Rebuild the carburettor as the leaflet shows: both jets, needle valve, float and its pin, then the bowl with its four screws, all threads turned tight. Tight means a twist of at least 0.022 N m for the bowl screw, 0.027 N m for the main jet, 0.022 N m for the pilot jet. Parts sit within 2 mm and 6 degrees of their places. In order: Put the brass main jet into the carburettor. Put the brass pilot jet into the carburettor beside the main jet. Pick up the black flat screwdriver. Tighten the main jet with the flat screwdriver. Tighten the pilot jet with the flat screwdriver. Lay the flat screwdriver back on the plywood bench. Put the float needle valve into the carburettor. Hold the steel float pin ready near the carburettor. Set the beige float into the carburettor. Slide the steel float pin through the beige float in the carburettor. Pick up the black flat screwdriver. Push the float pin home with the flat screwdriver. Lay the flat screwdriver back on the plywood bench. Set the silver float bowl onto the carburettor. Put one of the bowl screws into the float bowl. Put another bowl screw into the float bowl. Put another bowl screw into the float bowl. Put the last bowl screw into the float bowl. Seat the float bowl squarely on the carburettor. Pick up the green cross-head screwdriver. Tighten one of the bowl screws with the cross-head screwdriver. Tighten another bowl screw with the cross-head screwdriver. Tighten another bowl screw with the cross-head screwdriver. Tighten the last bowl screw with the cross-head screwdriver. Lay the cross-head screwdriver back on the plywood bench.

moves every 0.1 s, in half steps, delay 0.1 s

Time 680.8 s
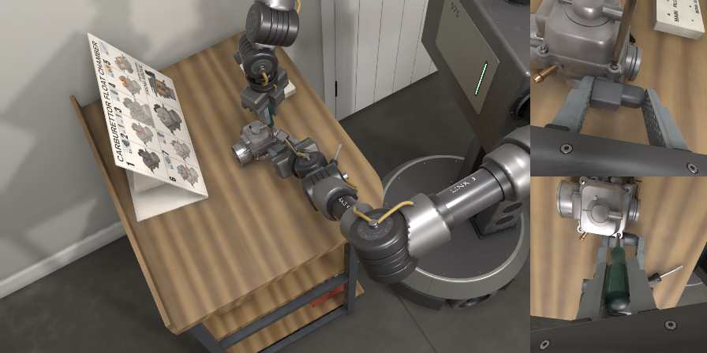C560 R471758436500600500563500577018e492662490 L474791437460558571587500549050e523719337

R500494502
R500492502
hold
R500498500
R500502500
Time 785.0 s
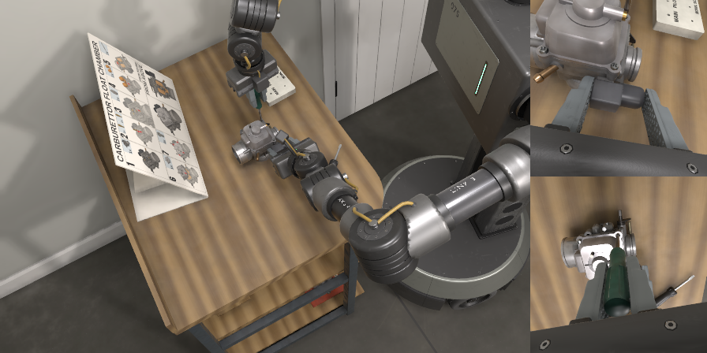C560 R464761451500600500583500556018e485673505 L474791437460557572587500549050e523719336

hold
R500502498500498500506
hold
hold
R500502500
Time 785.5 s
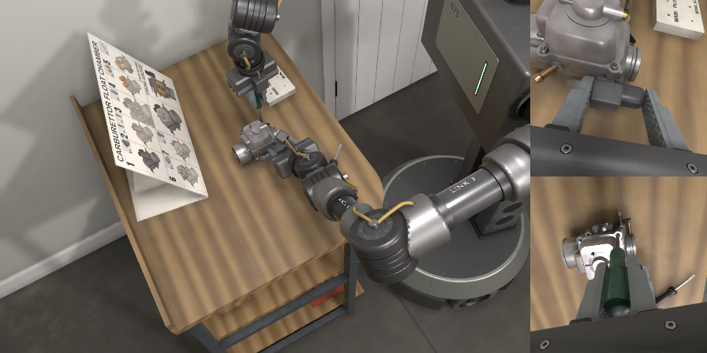C560 R464761450500600501583499556018e485672504 L474791437460557572587500549050e523719336

hold
hold
hold
hold
R498502500498544500500
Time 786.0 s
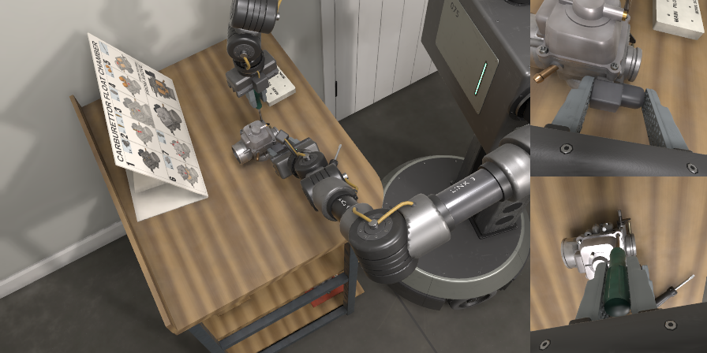C560 R464761450500600501583499556018e485672505 L474791437460557572587500549050e523719336

R496502497498582500500e497506504
R496502497498574500500
R498502500500532500506
R500500500500506500506
hold
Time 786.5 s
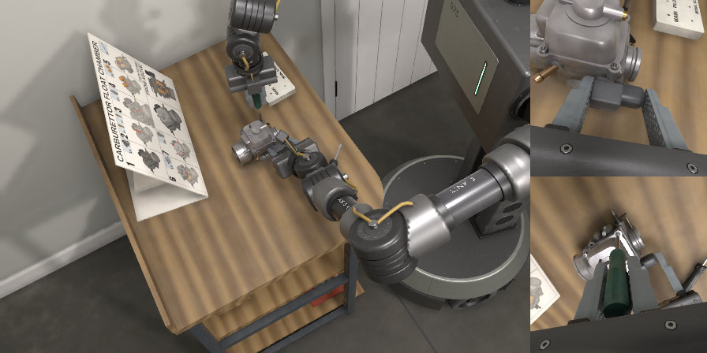C560 R463761450500600500598500519020e485674505 L474791437460557572587500549050e523719336

hold
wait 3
R500478500500500500490
R502458500500498500500
R506450501500492502500e520454500
R516460503500482500500e524448500
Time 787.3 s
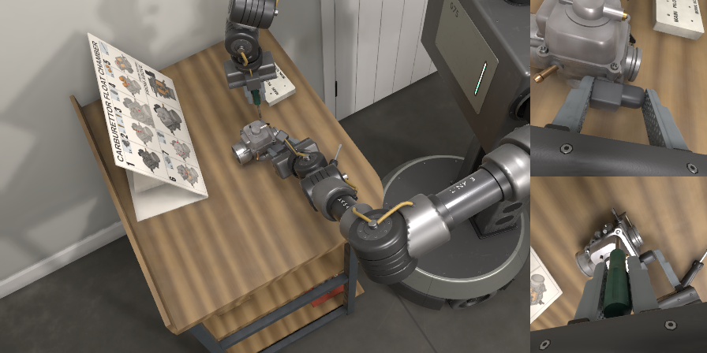C560 R463756450500600499598500520020e485671505 L474791437460557572587500549050e523719336

R533468506500464500500e523452506
R548472507500446500500e520462516
R561474509500432500500e520466522
R569472510500424500500e522464522
R574470509500420498500e523464520
